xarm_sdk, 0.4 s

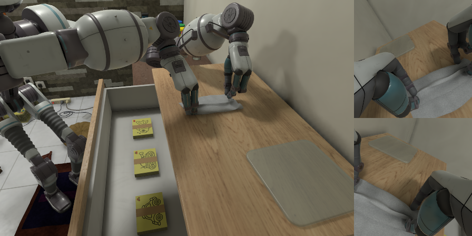R 843 194 972, 12 12 -99, 76 -65 1, 11, tips 21 35 153, 24 78 154, 9 54 91. L 924 328 986, -6 -13 -99, -75 66 -4, 0, tips 23 -47 151, 25 -68 152, 9 -54 91. Camera 1126 -306 1377, -44 65 -62, 83 56 1
right.set_servo_cartesian([843.5, 194.0, 971.6, 179.1, -9.9, 49.6])
right.set_gripper_position(77)
right.move_thumb(21.5, 35.1, 152.7)
right.move_index(23.7, 78.3, 154.4)
right.move_middle(9.0, 54.5, 90.6)
left.set_servo_cartesian([924.2, 327.7, 986.0, -177.7, -7.7, -131.5])
left.set_gripper_position(0)
left.move_thumb(22.6, -46.5, 150.7)
left.move_index(25.1, -67.5, 151.8)
left.move_middle(8.6, -54.1, 91.0)

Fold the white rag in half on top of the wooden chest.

right.set_servo_cartesian([843.4, 193.8, 971.4, 179.1, -9.8, 49.6])
right.set_gripper_position(79)
right.move_thumb(21.5, 34.8, 152.8)
right.move_index(23.3, 77.4, 153.5)
right.move_middle(9.0, 54.5, 90.7)
left.set_servo_cartesian([910.4, 340.4, 982.2, -177.1, -8.0, -131.6])
left.move_thumb(21.5, -43.4, 152.9)
left.move_index(24.0, -74.1, 154.2)
left.move_middle(8.2, -54.1, 93.3)
